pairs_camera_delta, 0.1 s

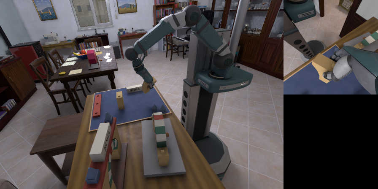R 45 -75 916, 11 38 92, 59 72 -37, 34, tips 14 22 124, 21 70 125, 5 71 125. Base. Camera 589, -9 -84 -53

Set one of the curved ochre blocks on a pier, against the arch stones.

position x=+8 y=+0 z=-9 rotation rx=+3.2 ry=+3.8 rz=+7.5 grip=-15 thumb thumb_x=+4 thumb_y=+26 thumb_z=-8 index index_x=-1 index_y=-18 index_z=-5 middle middle_x=+0 middle_y=-9 middle_z=-3 | base forward=+0 left=+0 turn_left=+0.0
